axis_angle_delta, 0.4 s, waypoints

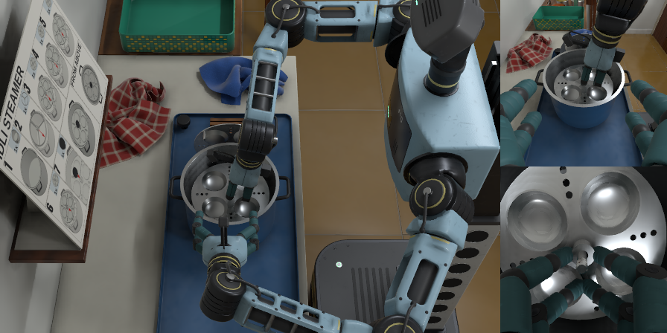R 455 32 123, 17 -4 -98, -18 -98 1, 14, tips 19 -16 129, 19 14 131, -19 4 130, -19 -5 130. L 476 220 290, 0 -90 -44, -100 0 0, 90, tips 19 53 131, 19 -53 131, -19 -53 131, -19 53 131. Base. Camera 435 930 1503, 0 -57 -82, -100 0 0

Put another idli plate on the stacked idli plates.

right position: 0.0 0.0 -0.6; rotation: 0.43 -0.90 0.06 0.2; gripper: 0.0; thumb: 0.0 1.3 -0.6; index: 0.0 -2.4 -1.3; middle: 0.0 -2.1 -1.4; ring: 0.0 2.1 -1.4
left position: 0.0 0.0 0.0; thumb: 0.0 0.0 0.0; index: 0.0 0.0 0.0; middle: 0.0 0.0 0.1; ring: 0.0 0.0 0.1
base: 0.0 0.0 0.0
